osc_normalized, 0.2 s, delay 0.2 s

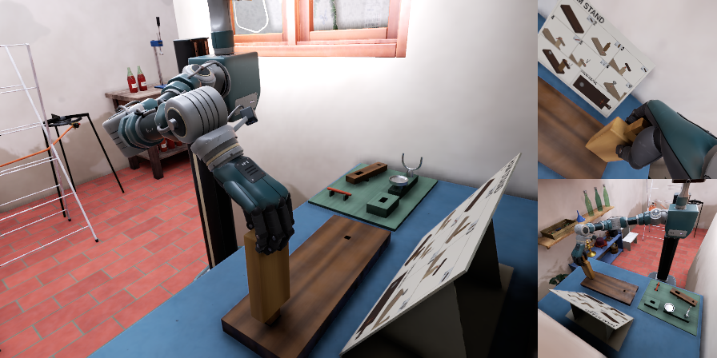R 561 -576 214, 0 1 -100, 100 -6 0, 24, tips 15 25 124, 20 64 126, 4 63 125, -12 62 122, -28 61 109. Camera 814 -946 525, -50 76 -42, 85 52 -7

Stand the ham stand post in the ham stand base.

[-0.002, 0.002, -0.014, 0.000, 0.000, 0.000, 0.82, 0.000, 0.000, 0.000, 0.000, 0.000, 0.000, 0.000, 0.000, 0.000, 0.000, 0.000, 0.000, 0.000, 0.000, 0.000]
